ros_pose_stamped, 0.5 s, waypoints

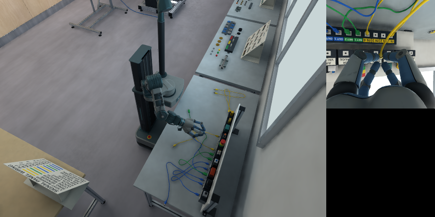R 466 -296 175, 89 17 -42, 16 75 64, 16, tips 0 -18 157, 21 0 157, 0 17 155, -15 0 155. Base. Camera 506 -1027 1385, -25 54 -81, 91 41 -1
pose: {position: {x: 0.4663, y: -0.2955, z: 0.1751}, orientation: {x: 0.247, y: 0.806, z: 0.253, w: 0.474}}
gripper: {position: 0.0156}
thumb: {thumb_x: 0.0000, thumb_y: -0.0181, thumb_z: 0.1570}
index: {index_x: 0.0212, index_y: 0.0000, index_z: 0.1571}
middle: {middle_x: 0.0000, middle_y: 0.0165, middle_z: 0.1554}
ring: {ring_x: -0.0150, ring_y: 0.0000, ring_z: 0.1553}
base: {forward: 0.0000, left: 0.0000, turn_left: 0.000}

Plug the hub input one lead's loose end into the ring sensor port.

pose: {position: {x: 0.5133, y: -0.3668, z: 0.1289}, orientation: {x: 0.304, y: 0.737, z: 0.232, w: 0.558}}
gripper: {position: 0.0119}
thumb: {thumb_x: 0.0000, thumb_y: -0.0156, thumb_z: 0.1559}
index: {index_x: 0.0153, index_y: 0.0000, index_z: 0.1551}
middle: {middle_x: 0.0000, middle_y: 0.0156, middle_z: 0.1554}
ring: {ring_x: -0.0131, ring_y: 0.0000, ring_z: 0.1553}
